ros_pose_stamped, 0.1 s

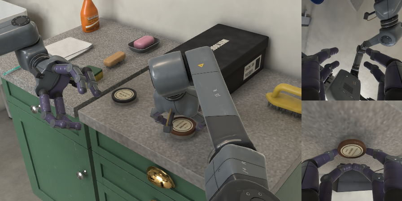R 793 73 40, 52 23 -82, -39 92 1, 72, tips 22 -45 176, 22 47 176, -22 7 167, -22 -7 167. L 538 187 161, -21 -96 -16, 53 -25 81, 76, tips 22 48 176, 22 -47 176, -22 -47 176, -22 47 176. Camera 93 -445 658, 62 57 -54, 66 -75 -4
right_pose: {position: {x: 0.7934, y: 0.0731, z: 0.0401}, orientation: {x: -0.187, y: 0.936, z: 0.063, w: 0.293}}
right_gripper: {position: 0.0723}
right_thumb: {thumb_x: 0.0221, thumb_y: -0.0450, thumb_z: 0.1756}
right_index: {index_x: 0.0221, index_y: 0.0465, index_z: 0.1756}
right_middle: {middle_x: -0.0221, middle_y: 0.0074, middle_z: 0.1670}
right_ring: {ring_x: -0.0221, ring_y: -0.0074, ring_z: 0.1669}
left_pose: {position: {x: 0.5378, y: 0.1869, z: 0.1610}, orientation: {x: 0.748, y: 0.149, z: -0.259, w: 0.593}}
left_gripper: {position: 0.0756}
left_thumb: {thumb_x: 0.0221, thumb_y: 0.0477, thumb_z: 0.1760}
left_index: {index_x: 0.0221, index_y: -0.0471, index_z: 0.1761}
left_middle: {middle_x: -0.0221, middle_y: -0.0471, middle_z: 0.1761}
left_ring: {ring_x: -0.0221, ring_y: 0.0473, ring_z: 0.1761}

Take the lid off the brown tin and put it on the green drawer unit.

right_pose: {position: {x: 0.7862, y: 0.0735, z: 0.0668}, orientation: {x: -0.177, y: 0.937, z: 0.079, w: 0.290}}
right_gripper: {position: 0.0573}
right_thumb: {thumb_x: 0.0221, thumb_y: -0.0070, thumb_z: 0.1647}
right_index: {index_x: 0.0221, index_y: -0.0057, index_z: 0.1586}
right_middle: {middle_x: -0.0221, middle_y: 0.0002, middle_z: 0.1638}
right_ring: {ring_x: -0.0221, ring_y: -0.0002, ring_z: 0.1637}
left_pose: {position: {x: 0.5413, y: 0.1842, z: 0.1610}, orientation: {x: 0.719, y: 0.155, z: -0.271, w: 0.621}}
left_gripper: {position: 0.0760}
left_thumb: {thumb_x: 0.0221, thumb_y: 0.0479, thumb_z: 0.1758}
left_index: {index_x: 0.0221, index_y: -0.0474, index_z: 0.1761}
left_middle: {middle_x: -0.0221, middle_y: -0.0474, middle_z: 0.1761}
left_ring: {ring_x: -0.0221, ring_y: 0.0476, ring_z: 0.1761}
